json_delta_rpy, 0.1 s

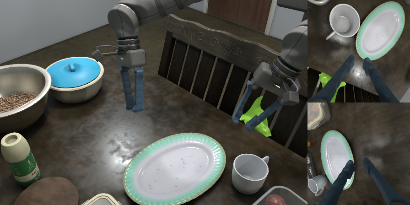R 694 -309 124, 30 32 -90, -23 -89 -39, 24. L 573 -24 136, 25 -30 -92, 35 -86 37, 24. Camera 1162 156 670, -59 -50 -63, -63 78 -2

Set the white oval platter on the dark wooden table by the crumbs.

{"right": {"position": {"x": 9.8, "y": 9.8, "z": -9.4}, "rotation": {"roll": 1.4, "pitch": -1.3, "yaw": 0.4}}, "left": {"position": {"x": 5.4, "y": -1.2, "z": -12.7}, "rotation": {"roll": -1.8, "pitch": -0.4, "yaw": 3.4}}}
